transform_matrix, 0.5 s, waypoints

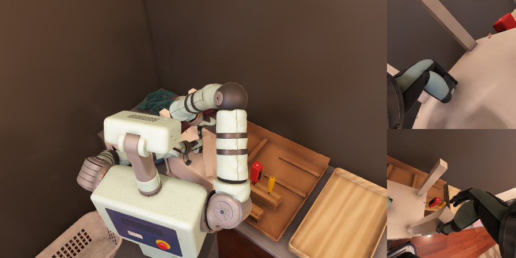R 386 -36 498, 0 1 -100, 57 -82 -1, 61, tips 13 3 105, 18 76 105, 3 76 105. L 511 48 243, 36 -22 -91, -78 46 -42, 0, tips 18 -37 68, 14 -43 105, 5 -37 62. Base. Camera -427 -367 1373, 65 32 -69, 36 -93 -9
right matrix: 0.824 0.566 -0.001 0.386 0.566 -0.824 0.008 -0.036 0.004 -0.007 -1.000 0.498; gripper: 0.061; thumb: 0.013 0.003 0.105; index: 0.018 0.076 0.105; middle: 0.003 0.076 0.105
left matrix: -0.510 -0.780 0.362 0.511 -0.860 0.460 -0.220 0.048 0.005 -0.424 -0.906 0.243; gripper: 0.000; thumb: 0.018 -0.037 0.068; index: 0.014 -0.043 0.105; middle: 0.005 -0.037 0.062
base: 0.000 0.000 0.000

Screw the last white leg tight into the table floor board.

right matrix: 0.791 0.612 -0.003 0.407 0.612 -0.791 0.006 -0.038 0.001 -0.006 -1.000 0.497; thumb: 0.012 0.003 0.105
left matrix: -0.505 -0.787 0.354 0.512 -0.863 0.464 -0.198 0.049 -0.008 -0.406 -0.914 0.234; thumb: 0.018 -0.037 0.067; index: 0.014 -0.043 0.104; middle: 0.005 -0.037 0.063
base: -0.001 0.000 -0.001
